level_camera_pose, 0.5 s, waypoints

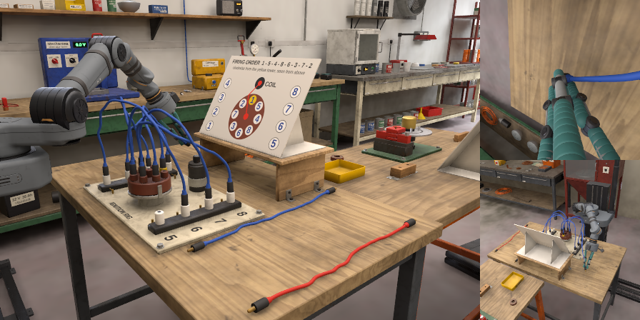R -222 369 1518, 43 84 32, 8 32 -94, 19. Base. Camera 446, 0 29 96, 100 1 0
R445592629543584532508532406019 B500500500

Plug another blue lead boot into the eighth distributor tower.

R448558599517598508476512404000
